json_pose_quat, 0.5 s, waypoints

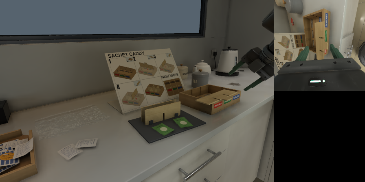R 200 -457 1045, 53 -41 -74, -68 31 -66, 74. Base. Camera 286 269 1203, 44 -85 -29, -89 -45 -5
{"arm": {"position": [0.200, -0.457, 1.045], "rotation": [0.128, -0.482, 0.800, -0.335], "gripper": 0.074}, "base": [0.000, 0.000, 0.000]}

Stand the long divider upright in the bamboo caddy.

{"arm": {"position": [0.176, -0.438, 1.015], "rotation": [0.258, -0.434, 0.737, -0.449]}}
